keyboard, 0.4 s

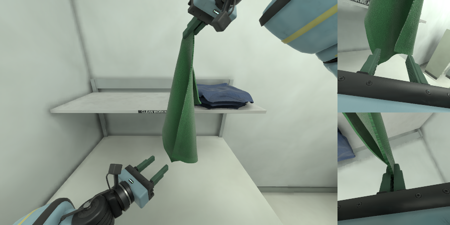R 59 -76 436, -47 45 76, -89 -25 -39, 3. L -38 332 322, 64 -2 77, 77 1 -64, 55. Base. Head 0 23. Camera 1447, 0 39 92, 100 0 0

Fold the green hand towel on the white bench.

R> a1 s3 q8 x3 L> d5 w1 k1 e4
